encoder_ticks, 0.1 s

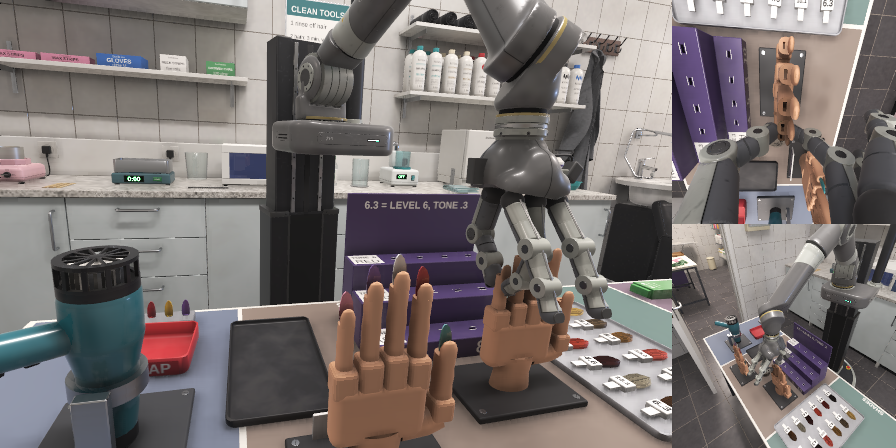R joints -11 50 -20 88 9 49 -18, 687 -24 175, 5 -1 -100, 98 -21 5, 8, tips 0 -18 174, 30 109 169, 0 13 177, -30 109 168. Torso joints 897. Camera 998 -436 342, -86 45 -22, 45 89 5
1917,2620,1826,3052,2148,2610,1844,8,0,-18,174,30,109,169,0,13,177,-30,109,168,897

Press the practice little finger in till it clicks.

1912,2637,1818,3048,2168,2603,1834,0,0,12,157,30,101,174,0,-33,146,-30,102,173,896
